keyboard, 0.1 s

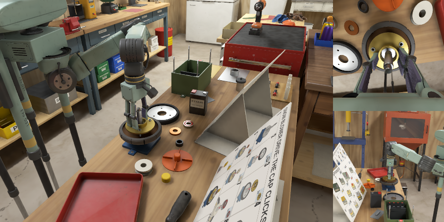R -106 466 703, -1 100 0, -61 0 -79, 48. Base. Camera 570, -1 53 85, 100 2 0

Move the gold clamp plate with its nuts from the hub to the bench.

> r10 x10
